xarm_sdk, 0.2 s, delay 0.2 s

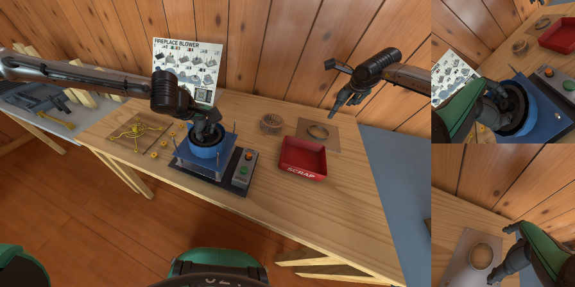R 650 -430 137, -1 -1 -100, 77 -63 0, 96, tips 15 -12 123, 23 102 125, 6 107 125, -10 40 66, -21 39 60. L 477 66 141, 1 1 -100, -90 44 0, 33, tips 14 -23 124, 24 -71 125, 6 -71 125, -10 -40 66, -21 -39 59. Base. Head 4 41. Camera 143 7 480, 65 5 -75, 7 -100 -1
right.set_servo_cartesian([649.6, -429.6, 136.7, -180.0, 0.6, 50.6])
right.set_gripper_position(850)
right.move_thumb(15.3, -12.1, 123.1)
right.move_index(23.1, 102.3, 125.4)
right.move_middle(6.1, 106.5, 125.5)
right.move_ring(-9.9, 40.1, 66.2)
right.move_little(-21.1, 38.9, 59.7)
left.set_servo_cartesian([477.4, 66.0, 140.8, 180.0, 0.8, -116.2])
left.set_gripper_position(291)
left.move_thumb(14.4, -22.8, 124.2)
left.move_index(23.5, -70.6, 125.2)
left.move_middle(6.1, -70.7, 125.3)
left.move_ring(-9.6, -40.2, 65.6)
left.move_little(-21.3, -39.0, 59.4)
base.move(0.0, 0.0, 0.0)
head.move(4.0, 41.1)

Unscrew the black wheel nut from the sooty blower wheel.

right.set_servo_cartesian([649.9, -430.2, 136.9, -180.0, 0.6, 50.6])
right.set_gripper_position(845)
right.move_index(24.3, 105.3, 124.3)
right.move_middle(6.0, 106.5, 125.5)
right.move_ring(-9.9, 40.5, 66.4)
right.move_little(-20.8, 38.8, 59.7)
left.set_servo_cartesian([480.2, 65.9, 142.2, 180.5, 0.9, -150.1])
left.move_thumb(13.9, -23.0, 123.9)
left.move_index(23.5, -69.9, 125.2)
left.move_middle(6.1, -70.1, 125.4)
left.move_ring(-9.6, -40.3, 65.9)
left.move_little(-21.1, -39.0, 59.6)
base.move(0.1, 0.0, 0.0)
